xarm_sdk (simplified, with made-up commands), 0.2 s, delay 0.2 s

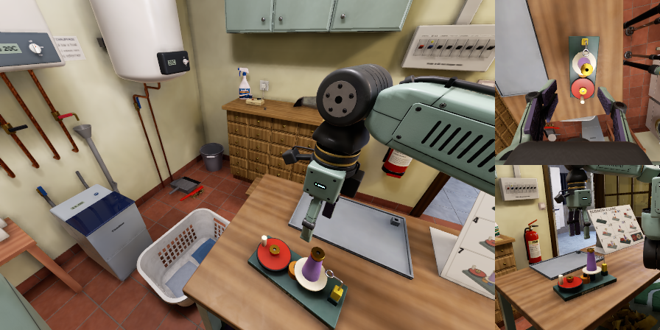R 519 44 1047, 0 -1 -100, -99 16 0, 70. Base. Camera 233 43 1354, 72 40 -57, 49 -87 0
arm.set_servo_cartesian([518.6, 44.3, 1047.2, -179.8, -0.3, -99.2])
arm.set_gripper_position(496)
base.move(0.0, 0.0, 0.0)

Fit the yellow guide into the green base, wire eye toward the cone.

arm.set_servo_cartesian([531.5, 76.2, 1044.5, -179.7, 0.0, -99.3])
base.move(-0.1, 0.0, 0.0)
